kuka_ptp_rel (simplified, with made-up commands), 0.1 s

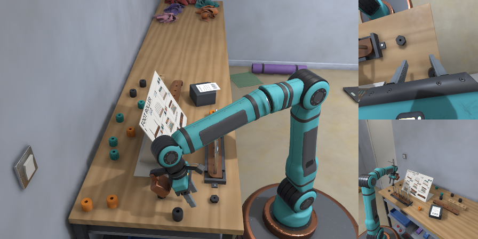R joints -47 6 99 11 96 28, 420 446 924, -38 -13 -91, -31 95 0, 56. Base. Camera 164 1198 1824, 31 -75 -58, -92 -38 0

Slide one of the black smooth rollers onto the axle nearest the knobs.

; hold
